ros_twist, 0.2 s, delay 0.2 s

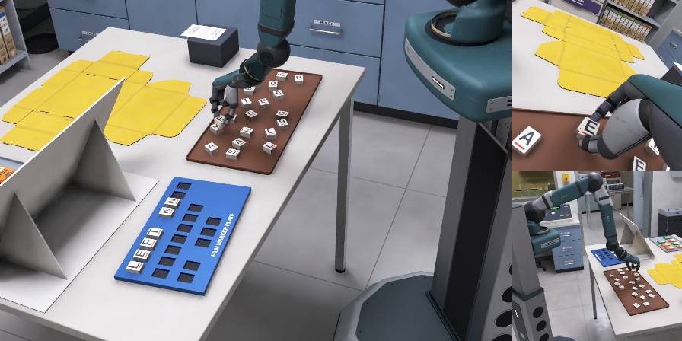R 487 -326 53, 26 13 -96, 47 -88 1, 12, tips 15 27 124, 15 65 125, 6 44 66. Base. Camera 689 1049 937, -16 -78 -61, -97 23 -5

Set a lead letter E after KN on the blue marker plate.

twist: {linear: {x: 0.141, y: 0.223, z: -0.001}, angular: {x: -0.05, y: 0.02, z: 0.56}}
gripper: {position: 0.000}
thumb: {thumb_x: 0.000, thumb_y: 0.000, thumb_z: 0.000}
index: {index_x: 0.000, index_y: 0.000, index_z: 0.000}
middle: {middle_x: 0.000, middle_y: 0.005, middle_z: -0.008}
cmd_vel: {linear: {x: 0.000, y: 0.000}, angular: {z: 0.00}}
